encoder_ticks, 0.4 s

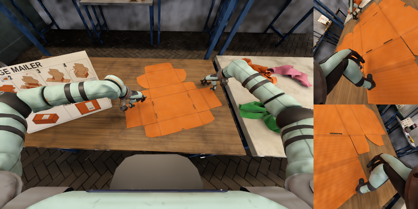R joints 50 55 -39 71 98 -73 -4, 586 -326 814, -14 -10 -98, 76 63 -17, 26, tips 14 13 91, 13 66 91, 5 37 62. L joints 64 57 -68 118 76 -65 44, 441 102 846, -7 9 -99, -62 77 11, 25, tips 13 -14 90, 13 -65 92, 5 -37 62. Torso joints 229. Base. Head 0 50. Camera 143 0 1337, 52 0 -86, 0 -100 0
2621,2668,1610,2853,3168,1213,2004,26,14,13,91,13,66,91,5,37,62,2771,2700,1274,3385,2913,1304,2550,25,13,-14,90,13,-65,92,5,-37,62,229,0,0,2048,2048,2622

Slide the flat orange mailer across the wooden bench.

2617,2664,1608,2852,3153,1222,2003,26,14,13,91,13,65,91,5,36,63,2749,2763,1283,3362,2906,1285,2653,25,13,-13,90,13,-66,91,5,-37,63,229,0,0,2048,2047,2622
